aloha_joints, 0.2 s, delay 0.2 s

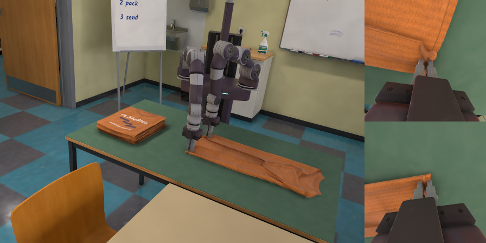R joints -16 65 8 75 0 32 33, 518 -56 18, -1 0 -100, -28 -96 0, 12. L joints -35 52 12 119 0 -4 19, 310 14 18, 1 -1 -100, -28 -96 0, 11. Torso joints 693. Base. Camera 1962 118 820, -90 -15 -41, -20 97 10
[-0.612, 0.904, 0.210, 2.083, -0.004, -0.067, 0.330, 0.12, -0.285, 1.138, 0.148, 1.306, -0.001, 0.554, 0.570, 0.12, 0.693, 0.000, 0.000, 0.000]

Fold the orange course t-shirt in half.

[-0.589, 0.905, 0.216, 2.088, -0.019, -0.080, 0.323, 0.03, -0.297, 1.154, 0.143, 1.286, -0.001, 0.564, 0.582, 0.04, 0.693, 0.000, 0.000, 0.000]
